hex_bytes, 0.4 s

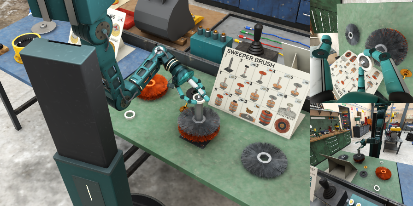R 103 979 1113, 51 76 -41, -35 62 71, 89, tips 0 -88 152, 13 8 153, -47 27 153. Base. Camera 1217, -5 66 75, 100 7 0

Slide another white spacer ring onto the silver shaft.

8999AFA21800800800805800800800800800800800800800800800800
